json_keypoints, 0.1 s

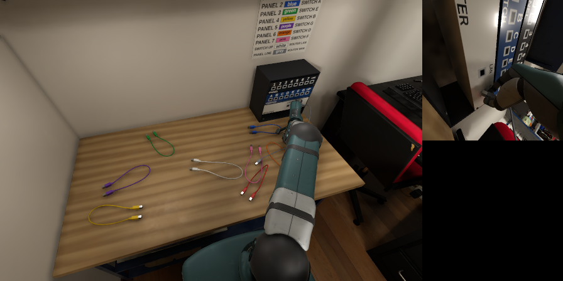R 705 -516 896, 55 -78 -30, 52 4 86, 1, tips 14 35 124, 16 56 126, 6 45 64. Base. Head -15 49. Camera 15 153 1562, 64 -17 -75, -26 -97 0
{"arm": {"points": [638.7, -422.9, 932.1, 699.6, -516.7, 887.2, 710.3, -515.9, 905.1], "thumb": [14.3, 34.7, 124.2], "index": [15.9, 56.4, 125.7], "middle": [6.4, 44.5, 63.8]}, "base": [0.0, 0.0, 0.000], "head": [-0.259, 0.850]}

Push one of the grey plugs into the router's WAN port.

{"arm": {"points": [640.1, -424.6, 931.4, 701.6, -518.4, 887.6, 711.8, -517.6, 904.8], "thumb": [16.5, 46.8, 120.7], "index": [18.2, 42.7, 120.8], "middle": [6.4, 45.5, 63.0]}, "base": [0.1, 0.0, 0.001]}
